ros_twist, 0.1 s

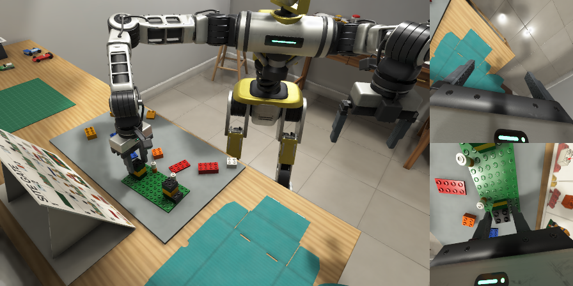R 451 -398 71, 0 0 -100, 89 -46 0, 43. L 499 157 286, 0 0 -100, 0 100 0, 110. Base. Camera 991 -116 661, -75 -7 -66, -13 99 3

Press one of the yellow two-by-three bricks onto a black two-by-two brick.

right_twist: {linear: {x: -0.012, y: -0.017, z: 0.147}, angular: {x: 0.00, y: 0.00, z: -0.09}}
right_gripper: {position: 0.043}
left_twist: {linear: {x: 0.000, y: 0.000, z: 0.000}, angular: {x: 0.00, y: 0.00, z: 0.00}}
left_gripper: {position: 0.110}
cmd_vel: {linear: {x: 0.000, y: 0.000}, angular: {z: 0.00}}
